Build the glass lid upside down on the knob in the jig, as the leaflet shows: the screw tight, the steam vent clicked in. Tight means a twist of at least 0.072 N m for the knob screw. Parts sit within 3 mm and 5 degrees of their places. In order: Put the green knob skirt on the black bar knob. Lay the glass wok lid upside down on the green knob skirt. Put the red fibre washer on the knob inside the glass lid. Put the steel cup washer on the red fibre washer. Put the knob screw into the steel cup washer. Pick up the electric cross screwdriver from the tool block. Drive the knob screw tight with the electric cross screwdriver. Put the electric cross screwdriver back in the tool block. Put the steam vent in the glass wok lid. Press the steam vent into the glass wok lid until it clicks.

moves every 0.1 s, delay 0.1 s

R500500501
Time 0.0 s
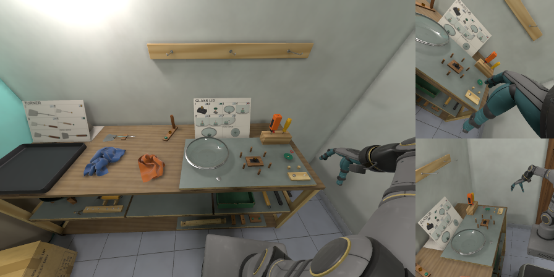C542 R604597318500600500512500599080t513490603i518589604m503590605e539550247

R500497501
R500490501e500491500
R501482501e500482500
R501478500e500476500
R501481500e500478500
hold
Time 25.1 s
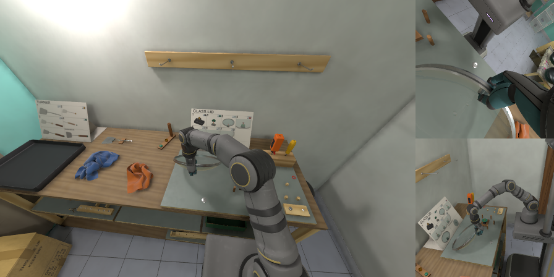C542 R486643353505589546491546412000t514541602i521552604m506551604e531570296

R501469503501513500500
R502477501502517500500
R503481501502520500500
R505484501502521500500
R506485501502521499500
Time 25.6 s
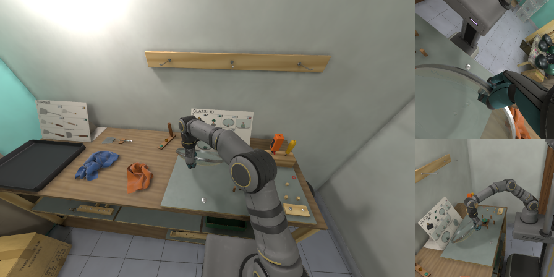C542 R487634354515589543471546416000t514541602i521552604m506551604e531569295

R508486500502521499500
R510487500502520499500
R511489499502520500500
R512490499502520499500
R513492499502521499500
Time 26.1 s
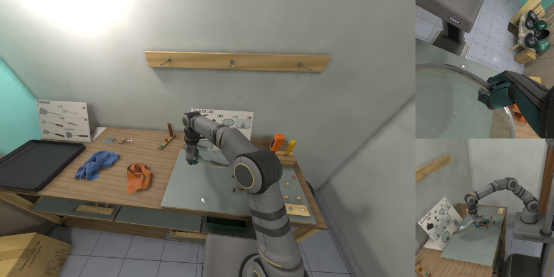C542 R491630354527589537447546429000t514541602i521552604m506551604e533566293

R514493500502521499500t502520488m498486493
R514494500502521499500
R514495499502520498500
R514495499501520498500
R515496499501520498500
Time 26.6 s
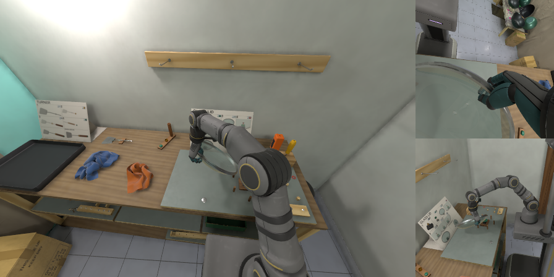C542 R497628354538588528429547448000t514541602i520552604m504551604e535564290

R515496500501520499500
R515497499501520499500
R514498499501521499500
R514498499501521498500
R515498500501521498500
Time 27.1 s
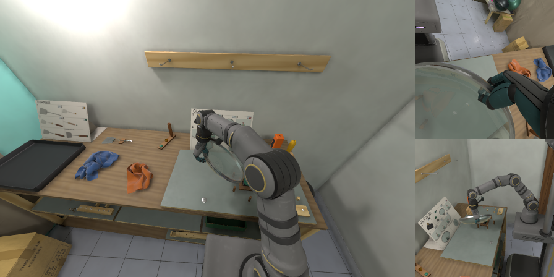C542 R503628354544588516416547471000t514541602i520552604m504551604e537561288

R515497500501520498500
R515497500501520499500
R515498499500520498500
R515498499500520498500
R515498499500520498500
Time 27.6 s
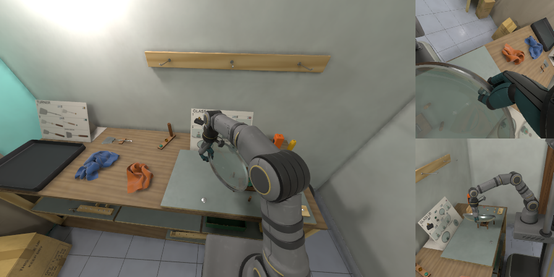C542 R509628353547588502412547497000t514540602i520552604m504551604e539559285

R515498500500521499500t501520489i497486494
R515497500500521499500
R515498500500521498500
R516498499500520498500
R515498499500520498500
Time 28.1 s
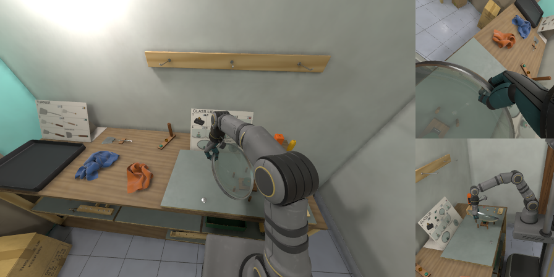C542 R515628353545588488415547524000t513540602i519552604m503551604e540558283

R516497499500520498500
R515498500499520498500
R516497500499520499500
R516498499499521499500
R516498499499521499500
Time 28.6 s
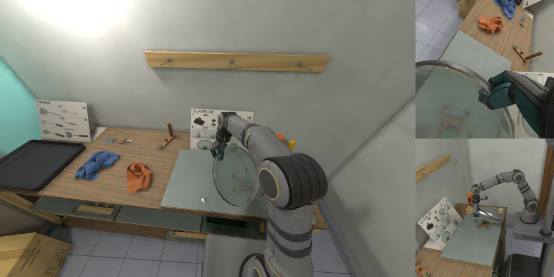C542 R521628352540588475425547547000t513540602i519552604m503551604e542556280

R516498499499521498500
R515498500499520498500
R516498500499520498500
R516498500499520499500
R516498499499520499500
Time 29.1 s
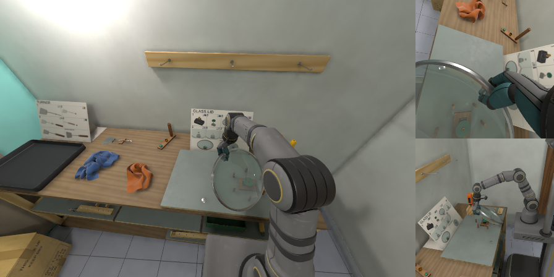C542 R527628352531588464443547567000t513540602i519552604m503550604e543555278

R516498499499520499500
R516498499499520499500
R516498499498521499500
R516498499498521499500t501519489
R516498499498521499500
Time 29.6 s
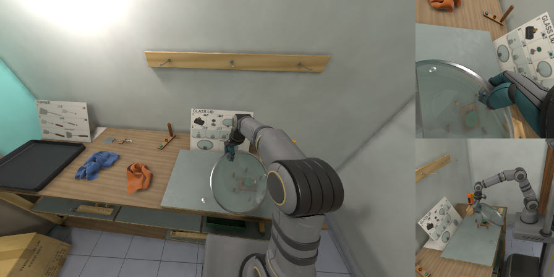C542 R533628352519588457466547581000t513540602i519552604m503550604e543554276

R517498499499520499500
R517498499499520500500
R517498499499520500500
R516498499498520500500
R516498499498520500500
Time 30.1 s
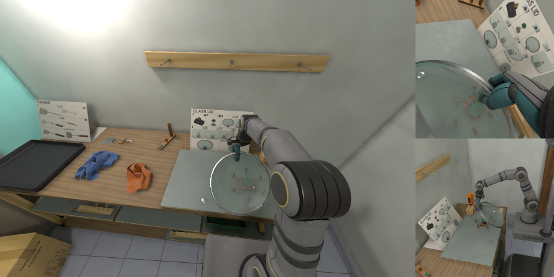C542 R540628351505588454491547588000t513540602i519552604m503551604e544553275

R516498499498521500500
R516498498498521500500
R517498498498521500500
R517498498498520500500
R517498498498520500500
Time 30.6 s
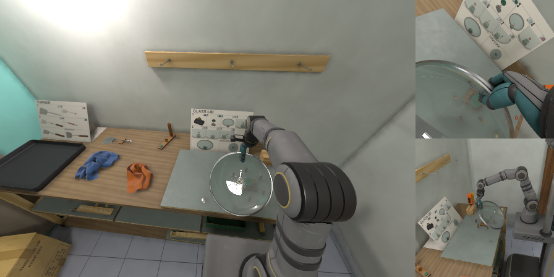C542 R546629351491588454517547587000t513540602i519552604m503550604e545553274

R516498498499520500500t500519490m501486493
R516498498499520500500
R516498498499521500500
R516498498498521501500
R516498498498520501500
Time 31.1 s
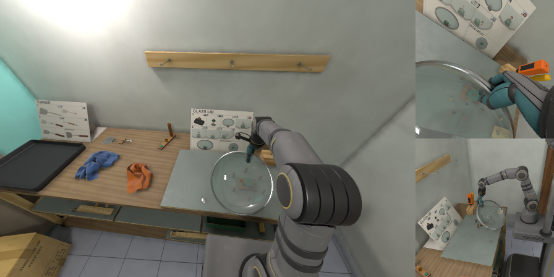C542 R552629350478588459542547578000t512540602i519552604m505551604e546553273

R516498498498520501500
R516498498499520501500
R516498498499521501500
R517498498499521501500
R516498498499520501500
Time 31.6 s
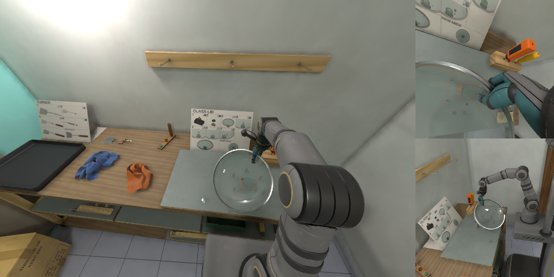C542 R558629349467588467563547562000t512540602i519552604m505551604e546552272

R516498498499520501500
R516499497499520501500
R515499497499519501500
R511499498499514502500
R506498499
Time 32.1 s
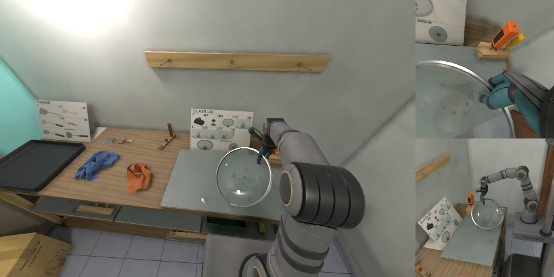C542 R564629349459589478578546542000t512540602i519552604m505551604e547553273

hold
hold
hold
hold
hold
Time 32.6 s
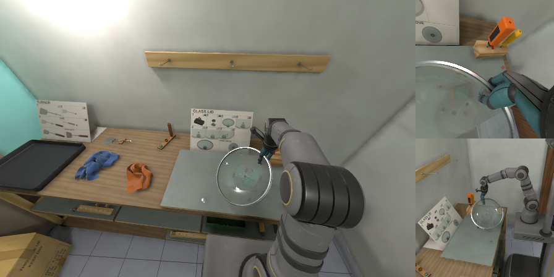C542 R564629349458588478579547540000t512540602i519552604m505551604e547553273

R500499500
hold
hold
hold
R505498498499507502500
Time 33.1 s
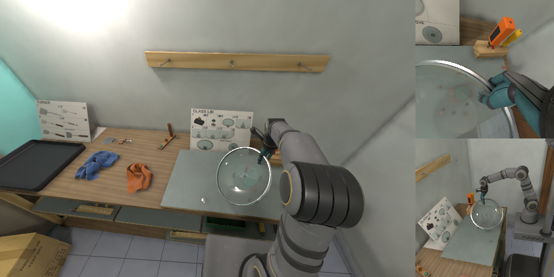C542 R564629349458588478579547540000t512540602i519552604m505551604e547553273

R510499498499514502500
R515499497499519502500
R516500497500520501500
R516500497500521501500
R515501497499521501500
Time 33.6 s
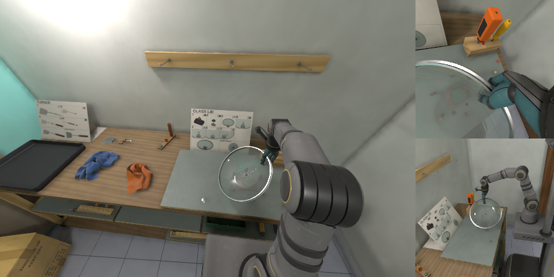C542 R569630348455588489586547521000t512540602i519552604m505551604e547553273

R513504497499521502500
R510506498499520502500
R506507498500517502500
R503506499500514501500
R502505499500510501500
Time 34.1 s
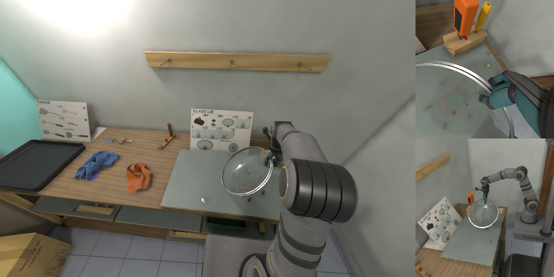C542 R572633348453588501588547496000t512540602i519552604m505551604e547554275

R501503499500507502500
R501501499501504502500
hold
hold
hold
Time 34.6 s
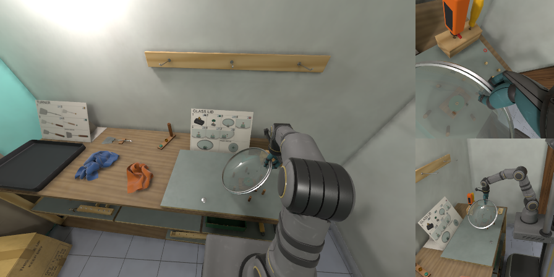C542 R572634348453588505588547491000t512540602i519552604m505551604e547554275

hold
hold
hold
R500501500
R500505500500498502500
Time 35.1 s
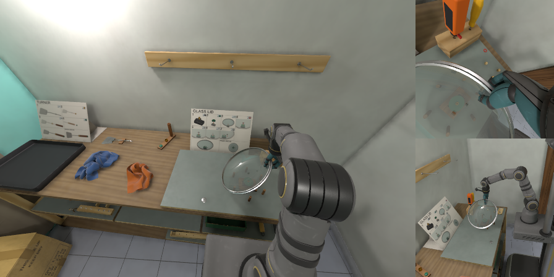C542 R572634348453588505588547491000t512540602i519552604m505551604e547554275

R500510500500497502500
R501514500501496502500
R503516499501497502500
R506516499501497503500
R509515498500498504500
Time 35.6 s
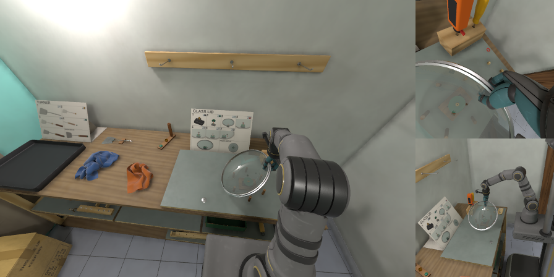C542 R573641348453588503588548495000t512540602i519551604m505550604e547555278

R511515498500499505500
R512515498500500505500
R512517498500500506500t501521488i499488496m500488493
R512517499500500506500
R512518499500500506500
